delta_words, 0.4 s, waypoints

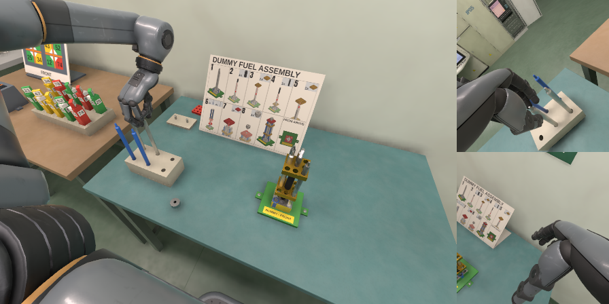R 409 132 242, -25 97 5, 22 0 98, 96, tips 17 -13 122, 29 106 123, 6 107 125, -18 107 121. L -253 354 463, -1 100 1, 55 0 84, 20, tips 17 -28 123, 25 -64 125, 6 -64 125, -13 -40 67. Base. Head 22 47. Camera 562, 0 74 68, 100 0 0

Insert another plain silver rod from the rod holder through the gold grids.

R right 0t500500500 L right 1 down 4 tipaway 0 close 14t500493501i500508500m500509500r500500499 B500500500 E500500
